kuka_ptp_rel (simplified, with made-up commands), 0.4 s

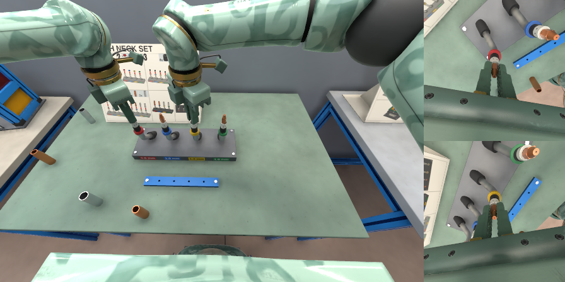R joints 117 -1 -105 79 -98 95 -83, 474 64 192, 0 0 -100, -75 -66 0, 10. L joints 118 51 -105 110 132 -103 39, 473 244 193, 0 1 -100, -76 -65 0, 12. Torso joints 281. Base. Camera 163 2 507, 59 1 -81, 2 -100 0

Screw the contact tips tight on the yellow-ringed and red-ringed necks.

R: PTP_REL {A1 -1.11, A2 0.48, A3 1.45, A4 0.30, A5 -2.10, A6 1.22, A7 49.83}
R: GRIP(0.3)
L: PTP_REL {A1 -7.62, A2 0.48, A3 9.66, A4 -0.36, A5 0.56, A6 -7.23, A7 -45.77}
L: GRIP(0.0)
